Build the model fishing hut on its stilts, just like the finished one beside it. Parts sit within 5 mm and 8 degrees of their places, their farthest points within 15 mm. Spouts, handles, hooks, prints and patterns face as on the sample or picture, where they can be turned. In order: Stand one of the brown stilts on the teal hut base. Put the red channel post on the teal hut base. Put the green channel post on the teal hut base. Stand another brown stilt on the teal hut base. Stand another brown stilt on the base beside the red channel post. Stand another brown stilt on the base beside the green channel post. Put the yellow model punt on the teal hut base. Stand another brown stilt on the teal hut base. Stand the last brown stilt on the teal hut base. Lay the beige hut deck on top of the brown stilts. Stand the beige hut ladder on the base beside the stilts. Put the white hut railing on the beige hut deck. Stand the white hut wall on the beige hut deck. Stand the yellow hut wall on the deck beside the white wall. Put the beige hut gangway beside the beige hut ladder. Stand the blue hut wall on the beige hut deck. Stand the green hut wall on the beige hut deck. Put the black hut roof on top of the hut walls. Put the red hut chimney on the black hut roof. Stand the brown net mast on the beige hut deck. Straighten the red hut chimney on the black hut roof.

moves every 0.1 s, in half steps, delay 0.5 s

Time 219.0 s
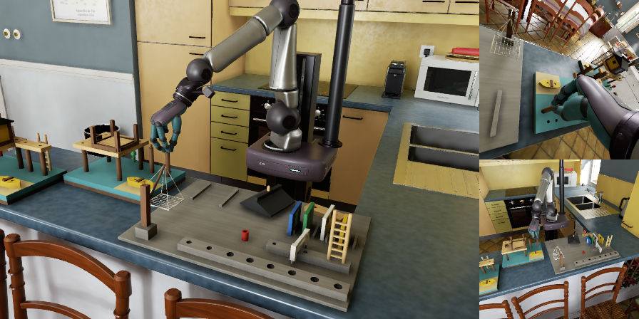C521 R453592511500600500418500443000t515539625i523549625m506557625r490543556l478542551e536498575

Ri500503500l500500503
R500498503r500500504l500500503
R500496503i500501500r500500502l500500502
R500486503r500500502
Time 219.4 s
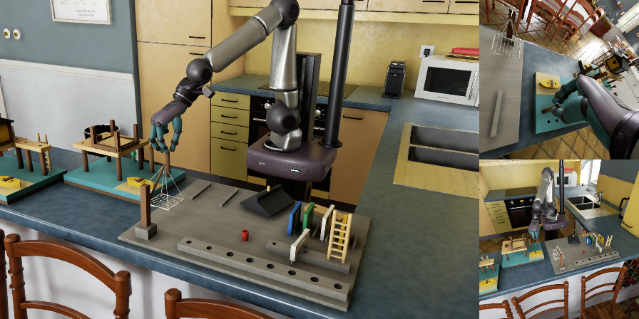C521 R453592511500600500418500443013t515532624i523558625m507563625r490541559l478541553e536498575

R500476500
R506464492l501500501
R515456479500498500500t500497500i500503500m500504500
R531454456500494500500
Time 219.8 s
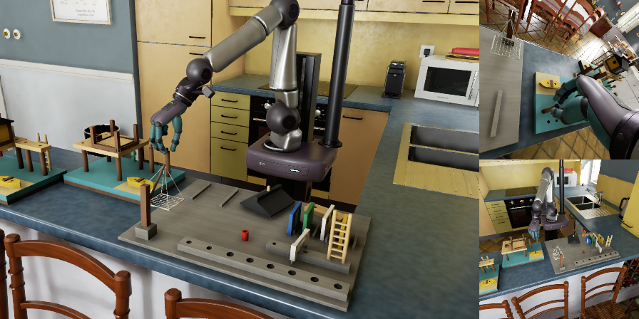C521 R453592511500600500418500443014t515532625i523561625m507561625r490540564l478540557e536498575

R546458434500490500500t500497500i500503500l500499501
R563462412500488500500
R576468397500486500500
R588472386500486500500
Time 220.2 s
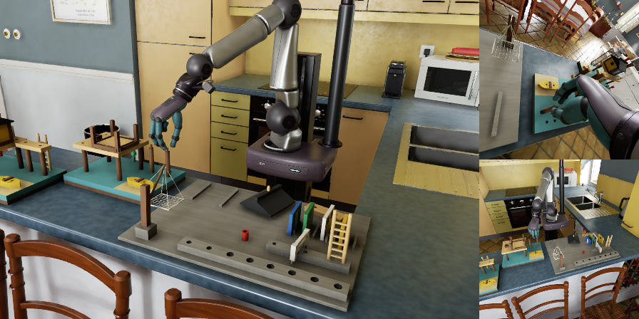C521 R454587510500600500418500443015t515532625i524562625m507562625r490540566l479540559e539498576

R594476381500484500500
R601478379500482500500
R606482380498482499500
R609486382498482499500e455506463
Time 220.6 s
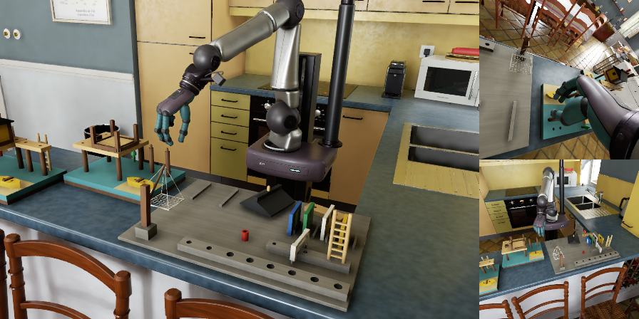C521 R461581499500600500421500439021t515529625i524564625m507565625r490540566l479539560e540498576

R610488383498482499500
R613490386500482500500
R616492388500482500500
R621496392499482502500
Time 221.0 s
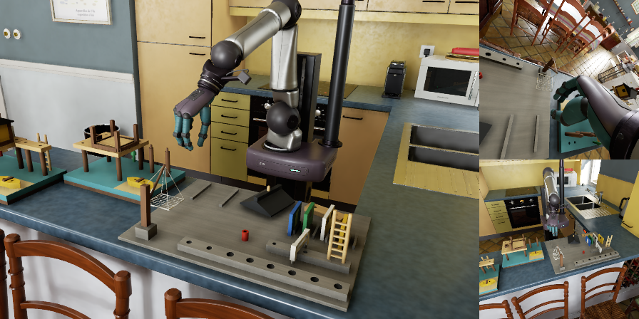C521 R477577479500600501427500432021t515529625i524565625m507565625r490540566l479539560e537498574

R623498396497484500500
R626500399498484499500
R626502402498482499500
R628506406498482499500e496538404
